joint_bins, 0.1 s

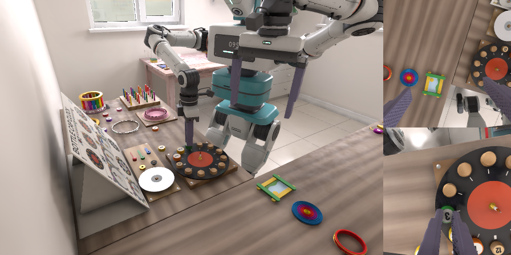R joints 99 6 -113 84 -78 70 -68, 454 11 55, 0 0 -100, 61 79 0, 16. L joints 127 40 -114 73 -64 100 -146, 520 300 316, 0 0 -100, 9 -100 0, 128. Torso joints 309. Base. Camera 1020 494 537, -67 -56 -49, -64 77 1

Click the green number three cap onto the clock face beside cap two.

127 128 128 128 127 127 128 32 128 128 128 128 128 128 128 255 128 128 128 128
